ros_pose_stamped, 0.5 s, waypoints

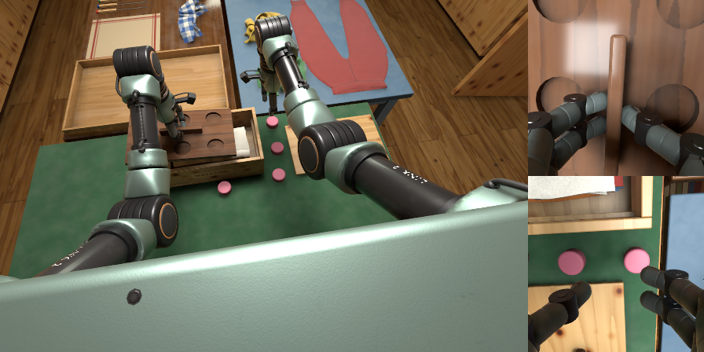R 633 -110 156, 0 0 -100, 100 1 0, 41, tips 0 -30 145, 12 29 147, -12 28 146. L 567 168 172, 3 -4 -100, -100 -1 -3, 8, tips 0 12 144, 12 -13 146, -12 -13 146. Base. Camera 116 -13 769, 41 -6 -91, -15 -99 0
right_pose: {position: {x: 0.6334, y: -0.1098, z: 0.1563}, orientation: {x: -0.704, y: -0.710, z: -0.001, w: 0.002}}
right_gripper: {position: 0.0412}
right_thumb: {thumb_x: 0.0000, thumb_y: -0.0299, thumb_z: 0.1454}
right_index: {index_x: 0.0115, index_y: 0.0286, index_z: 0.1466}
right_middle: {middle_x: -0.0115, middle_y: 0.0283, middle_z: 0.1462}
left_pose: {position: {x: 0.5673, y: 0.1677, z: 0.1719}, orientation: {x: 0.709, y: -0.705, z: 0.024, w: 0.006}}
left_gripper: {position: 0.0083}
left_thumb: {thumb_x: 0.0000, thumb_y: 0.0120, thumb_z: 0.1439}
left_index: {index_x: 0.0115, index_y: -0.0135, index_z: 0.1463}
left_middle: {middle_x: -0.0115, middle_y: -0.0134, middle_z: 0.1463}
base: {forward: 0.0000, left: 0.0000, turn_left: 0.000}

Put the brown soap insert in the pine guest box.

right_pose: {position: {x: 0.6326, y: -0.1065, z: 0.1572}, orientation: {x: -0.704, y: -0.710, z: -0.001, w: 0.001}}
right_gripper: {position: 0.0410}
right_thumb: {thumb_x: 0.0000, thumb_y: -0.0300, thumb_z: 0.1453}
right_index: {index_x: 0.0115, index_y: 0.0285, index_z: 0.1466}
left_pose: {position: {x: 0.5666, y: 0.1707, z: 0.1727}, orientation: {x: 0.709, y: -0.705, z: 0.024, w: 0.006}}
left_gripper: {position: 0.0000}
left_thumb: {thumb_x: 0.0000, thumb_y: 0.0066, thumb_z: 0.1414}
left_index: {index_x: 0.0115, index_y: -0.0090, index_z: 0.1447}
left_middle: {middle_x: -0.0115, middle_y: -0.0088, middle_z: 0.1447}
base: {forward: 0.0004, left: -0.0678, turn_left: 0.000}
